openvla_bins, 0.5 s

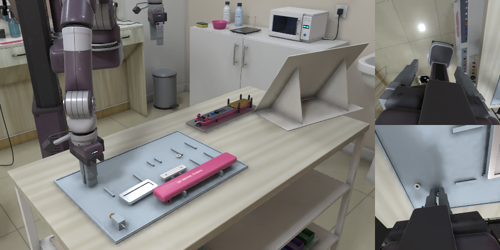R -265 148 960, -1 90 44, 68 33 -65, 11. L -136 -377 1559, 0 90 43, 34 41 -85, 94. Base. Camera 572, 0 -90 -43

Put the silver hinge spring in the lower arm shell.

142 74 120 128 128 128 1 128 128 128 128 128 128 255 128 128 128
